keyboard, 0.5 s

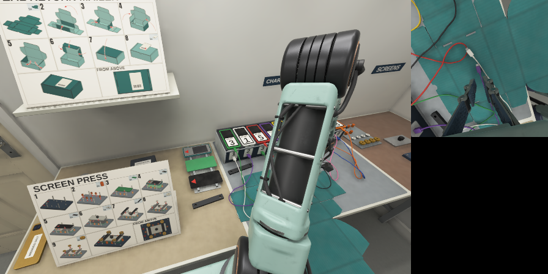R 366 637 390, 0 100 0, 13 0 -99, 21. Base. Camera 699, 0 65 76, 100 0 0

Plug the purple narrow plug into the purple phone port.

> a17 f29 s1 q4
